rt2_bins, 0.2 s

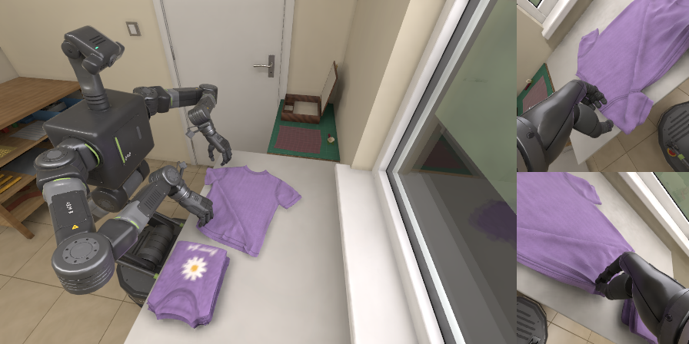R 380 -129 47, -9 0 -100, 99 5 -9, 0, tips 15 41 125, 21 51 126, 7 53 126, -12 47 122, -27 49 109. L 349 172 76, -18 3 -98, -97 18 18, 35, tips 15 -22 124, 21 -72 125, 4 -72 125, -12 -72 122, -28 -74 109. Base. Camera 666 -626 749, -12 74 -66, 99 16 1

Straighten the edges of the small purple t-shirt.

0 128 128 128 128 128 128 255 128 128 128 128 128 128 128 128 128 128 128 128 128 128 128 154 124 134 126 121 126 164 128 128 128 128 128 128 128 128 128 128 128 128 128 128 128 128 128 128
